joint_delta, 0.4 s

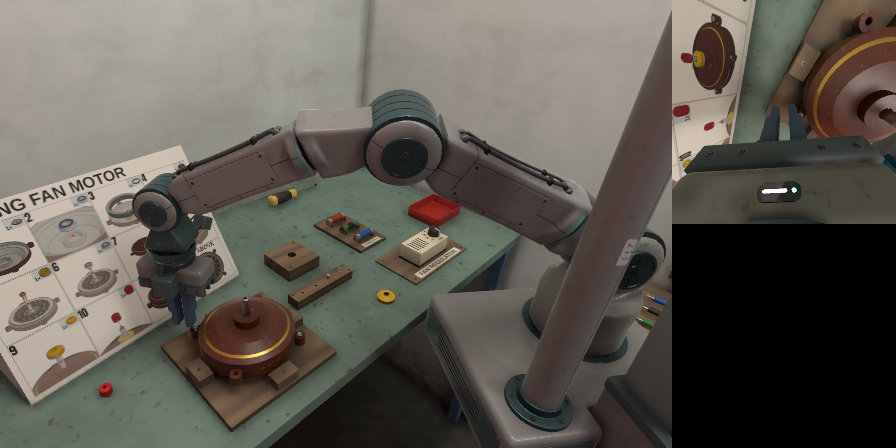R joints -86 58 -13 60 13 63 94, 172 661 63, 0 0 -100, -35 -94 0, 12. Torso joints 514. Camera -416 515 590, 85 -16 -51, -16 -99 5

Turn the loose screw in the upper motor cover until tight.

R490500499502505503523499
